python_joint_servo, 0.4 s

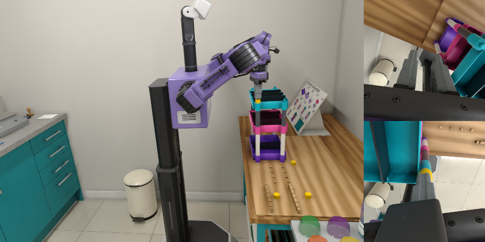R joints 129 25 78 111 -24 -100 96, 369 -15 1187, 0 0 -100, 26 -97 0, 0. L joints 115 73 91 106 -18 -145 -74, 440 361 1217, 0 -1 -100, 24 -97 1, 25. Torso joints 835. Base. Camera 232 -1342 1550, -17 93 -33, 98 15 -9
right.servo_j([2.245, 0.428, 1.362, 1.935, -0.427, -1.751, 1.681])
right.gripper.move(0.000)
left.servo_j([2.004, 1.282, 1.582, 1.846, -0.315, -2.525, -1.284])
left.gripper.move(0.025)
torso.move(0.835)
base.move(0.000, 0.000, 0.000)

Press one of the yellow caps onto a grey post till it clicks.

right.servo_j([2.231, 0.426, 1.352, 1.945, -0.455, -1.729, 1.677])
left.servo_j([2.003, 1.281, 1.582, 1.844, -0.316, -2.525, -1.286])
